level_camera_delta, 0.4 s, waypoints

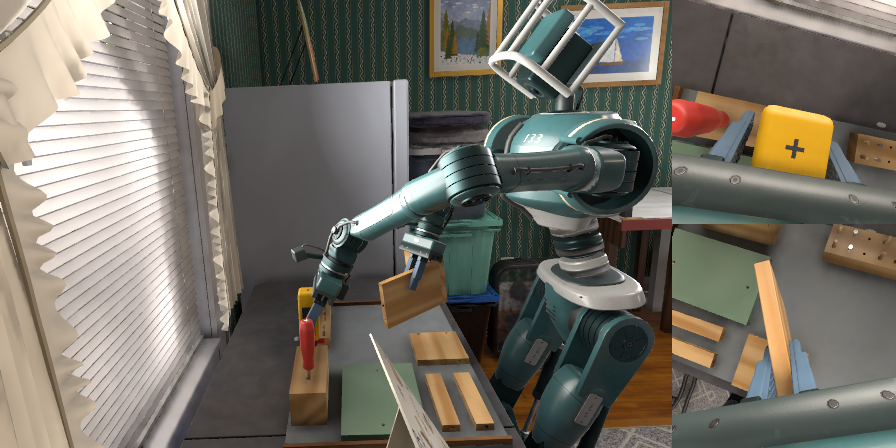R 163 430 1132, -37 90 -23, -51 1 86, 15. L -80 441 965, -48 88 0, 0 0 100, 66. Base. Camera 1351, -1 23 97, 100 4 0

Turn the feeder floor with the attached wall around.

R500499500500500500485 L541428501501500498500 B500500500
